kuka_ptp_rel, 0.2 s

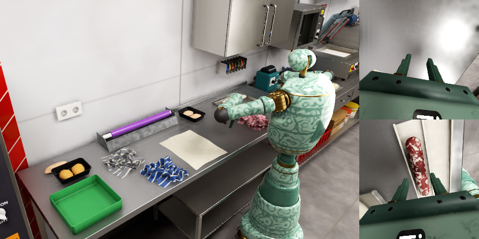R joints 39 82 -50 112 109 -97 -29, 353 -441 84, -1 1 -100, -100 7 1, 54. L joints 69 55 -83 128 94 -102 15, 373 214 83, 17 -1 -99, -99 0 -17, 41. Torso joints 454. Base. Camera -732 1691 1105, 64 -59 -48, -67 -75 3

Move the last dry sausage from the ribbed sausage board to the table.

R: PTP_REL {A1 -0.94, A2 -0.44, A3 -0.42, A4 -0.46, A5 -1.48, A6 1.49, A7 -0.63}
